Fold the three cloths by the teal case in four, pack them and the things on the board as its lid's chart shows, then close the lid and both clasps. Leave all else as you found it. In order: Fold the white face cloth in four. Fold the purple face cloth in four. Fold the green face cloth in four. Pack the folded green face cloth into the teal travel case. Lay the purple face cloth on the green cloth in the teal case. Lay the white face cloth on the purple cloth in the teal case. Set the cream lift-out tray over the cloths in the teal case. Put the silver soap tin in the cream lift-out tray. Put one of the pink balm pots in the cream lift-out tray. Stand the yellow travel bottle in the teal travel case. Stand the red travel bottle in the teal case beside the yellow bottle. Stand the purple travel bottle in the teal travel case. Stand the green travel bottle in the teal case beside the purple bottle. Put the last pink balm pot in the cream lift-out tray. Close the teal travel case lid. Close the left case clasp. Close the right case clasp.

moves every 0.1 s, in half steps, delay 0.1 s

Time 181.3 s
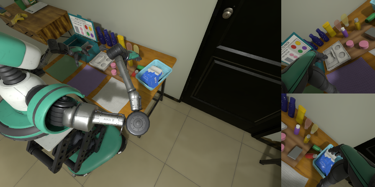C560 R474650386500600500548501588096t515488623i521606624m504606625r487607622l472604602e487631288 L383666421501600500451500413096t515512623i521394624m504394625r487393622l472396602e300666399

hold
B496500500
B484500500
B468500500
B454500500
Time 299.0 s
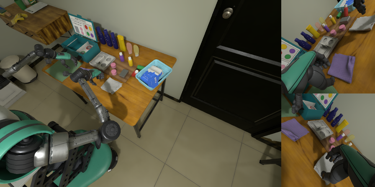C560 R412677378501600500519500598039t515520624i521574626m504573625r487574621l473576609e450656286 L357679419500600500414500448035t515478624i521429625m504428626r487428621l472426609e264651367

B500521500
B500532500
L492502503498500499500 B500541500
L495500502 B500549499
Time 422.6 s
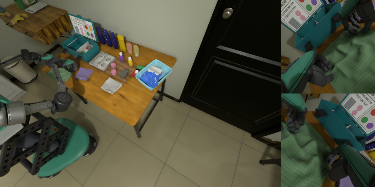C560 R339704432499600499517501599017t515529624i521561625m504561625r487556622l472561609e374662332 L299702447500600501434500425014t514469625i521439625m504441625r487441622l473440609e205660393

Rt500506500i500496500m500496501r500494500l500496500 Lt500492499i500505500m500505500r500505500l500505500
Rt500506500i500495500m500496501r500494499l500496500 Lt500493499i500506500m500505500r500506500l500505500
Rt500507500i500495500m500495500l501495500 Lt500495500i500506500m500505500r500506500l500505500
Rt500503500i500494500m500495500l501495500 L498508499t500495500i500506500m500506500r500505500l500505500
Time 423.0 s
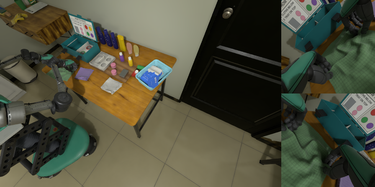C560 R339703432499600499517501599008t515533625i521557626m504556626r487548622l472555609e374662332 L299702447500600501434501425000t515462625i521446626m504447626r487449622l472447609e205660393

R501508498i500493499m500494500l500495500 Lt500493499i500507498m500506499
Ri500491498m500494499l500496500 Lt500491497m500503498
Rt500505498i500496498 Lt502477491i498512495m501507496
Rt501518495i499490497m501497498 L498508499t504464483i497518492m501510494
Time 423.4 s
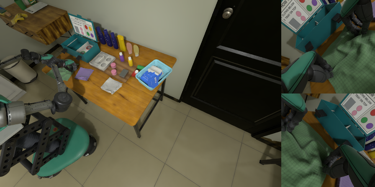C560 R339703432499600499517501599005t515532626i522554627m504551626r487547621l472550609e374662332 L299702447500600501434501425000t515463626i522449626m504450626r487453622l472451609e205660393

Rt503531488i498484493m501494496 Lt505459480i498521490m501512494
R502506501t505538482i497480491m501492495 Li498521490
Rt505537481
Lt505461480
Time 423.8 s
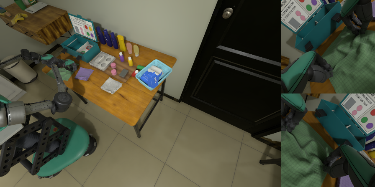C560 R339704431499600499517501599000t515537625i523551626m504551625r487547621l472549609e374662332 L299702447500600501434501425000t515461625i521448626m502451625r487453622l472451609e205660393

hold
hold
R501496498500502500500 L499494502
R501482498 L498482504
R503464499503504499500 L501462509
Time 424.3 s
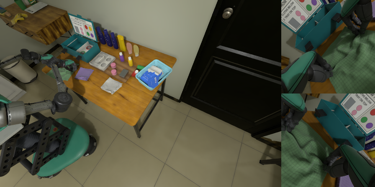C560 R339703431499600499518501598000t516538625i523551626m504551625r487547621l472549609e374662332 L299701447500600500434500425000t515461625i521448626m502452625r487453622l472451609e205660393

R503450499503504499500 L500448511498502499500
R503444497501504498500 L502442512
R503442499500504500500 L505442515
R502444501500504500500 L507444518
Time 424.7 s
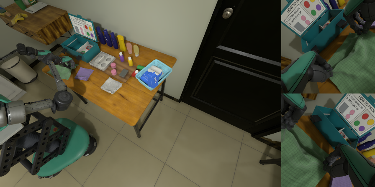C560 R340691431500600500521500598000t515538625i523551626m504551625r487547621l472549609e376659334 L300690450500600500433500426000t515461625i521448626m502452625r487453622l472451609e206657397

R505444504500504500500 L507444518
R506446507500504500500 L508446521
R509448510498504499500 L511450526
R513452516498506499500 L515456530
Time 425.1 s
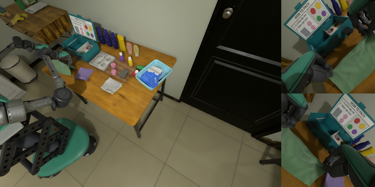C560 R341681432500600500524500597000t515538625i523551626m504551625r487547621l472549609e376657336 L301680453500600500433500426000t515461625i521448626m502452625r487453622l472451609e209655400

R514456523500506500500e501472524 L516460533500502500500
R514468523500504500500 L515468530
R511476520500504500500 L512478523
R507486509 L506488511
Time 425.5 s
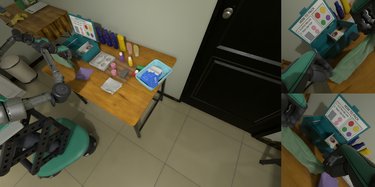C560 R344673437500600500527500596000t515538625i523551626m504551625r487547621l472549609e376651341 L304672460500600499432500427000t515461625i521448626m502452625r487453622l472451609e216653405

hold
L500498500
R500500500
hold
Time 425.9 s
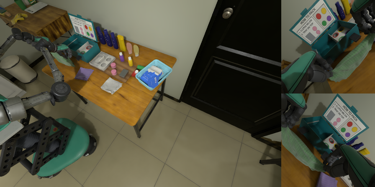C560 R344672437500600500528500596000t515538625i523551626m504551625r487547621l472549609e375650342 L305671461500600500432500427000t515461625i521448626m502452625r487453622l472451609e217652406

hold
hold
hold
hold
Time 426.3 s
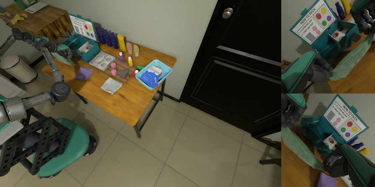C560 R344672438500600500528500596000t515538625i523551626m504551625r487547621l472549609e375650342 L305671461500600500432500427000t515461625i521448626m502452625r487453622l472451609e217652406

hold
hold
hold
hold
